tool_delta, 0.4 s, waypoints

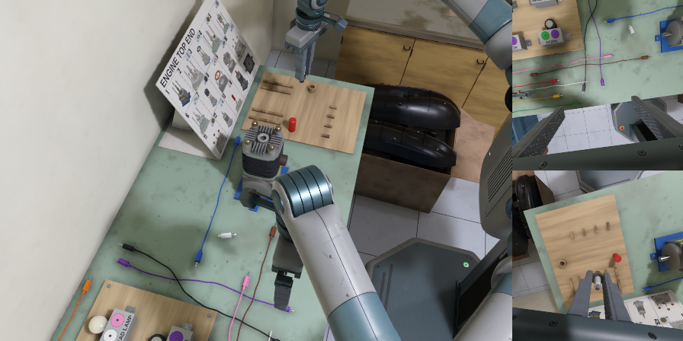R 133 919 983, 0 100 0, -63 0 -78, 19. L 67 823 358, 0 100 0, 28 0 96, 128. Base. Camera 1924, 0 82 58, 100 0 0

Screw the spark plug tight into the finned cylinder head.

R531620444500500425481 L500500500500500500500 B500500500
